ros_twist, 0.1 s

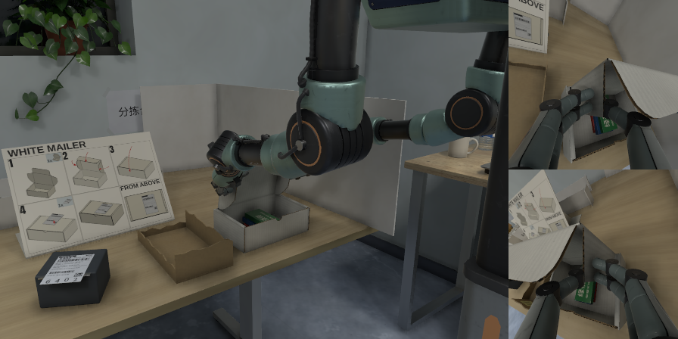R 575 -107 169, 68 47 -57, 25 -87 -42, 1, tips 0 -11 146, 12 7 146, -12 8 145. L 570 98 170, 70 -43 -57, -20 -88 42, 2, tips 0 11 146, 12 -7 146, -12 -8 146. Base. Camera -315 612 495, 80 -53 -27, -56 -83 -1

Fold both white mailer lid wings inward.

right_twist: {linear: {x: -0.040, y: -0.001, z: -0.036}, angular: {x: 0.05, y: -0.43, z: -0.01}}
right_gripper: {position: 0.000}
right_thumb: {thumb_x: 0.000, thumb_y: 0.000, thumb_z: 0.000}
right_index: {index_x: 0.000, index_y: 0.000, index_z: 0.000}
right_middle: {middle_x: 0.000, middle_y: 0.000, middle_z: 0.000}
left_twist: {linear: {x: -0.039, y: -0.001, z: -0.034}, angular: {x: -0.01, y: -0.46, z: 0.00}}
left_gripper: {position: 0.000}
left_thumb: {thumb_x: 0.000, thumb_y: 0.000, thumb_z: 0.000}
left_index: {index_x: 0.000, index_y: 0.000, index_z: 0.000}
left_middle: {middle_x: 0.000, middle_y: 0.000, middle_z: 0.000}
cmd_vel: {linear: {x: 0.000, y: 0.000}, angular: {z: 0.00}}
